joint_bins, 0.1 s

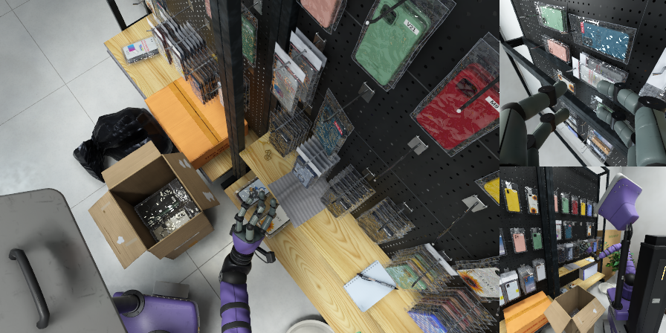R joints 13 45 85 128 -30 -74 132, 337 460 869, 21 74 64, 51 47 -72, 34, tips 19 -25 147, 18 25 146, -18 25 147, -18 -25 147. Torso joints 39. Camera 330 261 1801, -3 29 -95, 99 12 0

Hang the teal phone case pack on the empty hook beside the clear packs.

done
